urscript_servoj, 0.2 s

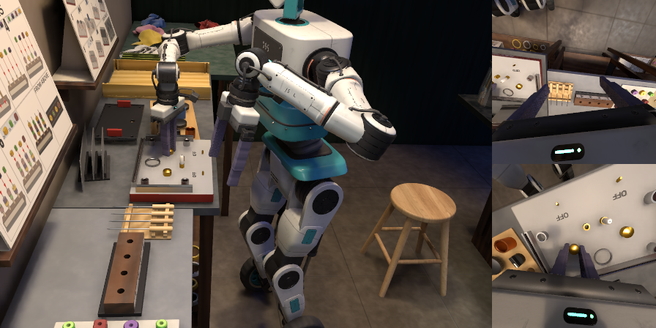R joints 77 20 -85 96 78 -92 119, 436 -44 50, 0 0 -100, 70 72 0, 25. L joints 71 77 -49 123 90 -102 44, 397 350 212, 21 0 -98, 0 100 0, 128. Torso joints 395. Base. Camera 746 1279 806, -35 -79 -51, -93 37 7
servoj([1.3398, 0.3522, -1.4802, 1.6734, 1.3619, -1.5986, 2.0784]) # right
rq_move(205) # right
servoj([1.2414, 1.3375, -0.8579, 2.1494, 1.5674, -1.7868, 0.7665]) # left
rq_move(0) # left
set_torso([0.395])
set_base([0.000, 0.000, 0.0000])

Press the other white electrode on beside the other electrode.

servoj([1.3270, 0.3529, -1.4622, 1.6786, 1.3490, -1.6116, 2.5574]) # right
rq_move(255) # right
servoj([1.2437, 1.3364, -0.8565, 2.1481, 1.5690, -1.7904, 0.7666]) # left
set_torso([0.394])
set_base([0.000, 0.000, 0.0001])
